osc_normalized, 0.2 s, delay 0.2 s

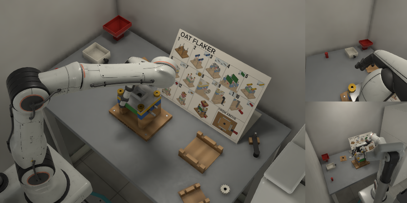R 487 4 1031, -35 35 -87, 70 71 0, 136, tips 21 -15 175, 33 143 179, 9 148 178, -14 57 93, -30 56 85. Base. Camera -110 -724 2101, 45 43 -78, 67 -74 -2

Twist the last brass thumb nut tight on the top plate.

[-0.005, 0.005, 0.017, -0.046, -0.108, 0.173, -0.50, 0.001, 0.058, 0.000, -0.001, -0.025, 0.001, 0.000, -0.049, 0.000, 0.000, 0.000, 0.000, 0.000, 0.000, 0.000, 0.000, 0.000, 0.000]
